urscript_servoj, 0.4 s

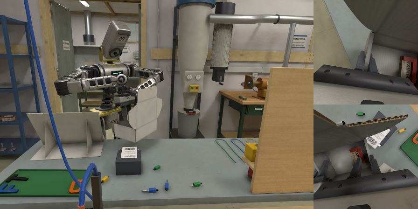R joints 76 59 -71 104 77 -91 43, 475 -283 224, 18 -1 -98, 0 -100 1, 24. L joints 88 -4 -108 88 53 -79 105, 472 -84 143, 57 3 -82, 5 -100 0, 9. Torso joints 489. Base. Camera 1138 -992 550, -54 80 -25, 83 56 2
servoj([1.3274, 1.0234, -1.2372, 1.8231, 1.3449, -1.5924, 0.7554]) # right
rq_move(199) # right
servoj([1.5317, -0.0681, -1.8882, 1.5366, 0.9212, -1.3721, 1.8299]) # left
rq_move(234) # left
set_torso([0.489])
set_base([0.000, 0.000, 0.0000])

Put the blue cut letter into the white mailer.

servoj([1.2746, 1.2757, -1.2031, 1.8041, 1.3552, -1.5137, 0.7042]) # right
servoj([1.5325, -0.0647, -1.8866, 1.5413, 0.9194, -1.3705, 1.8333]) # left
rq_move(255) # left
set_base([0.000, 0.000, 0.0002])
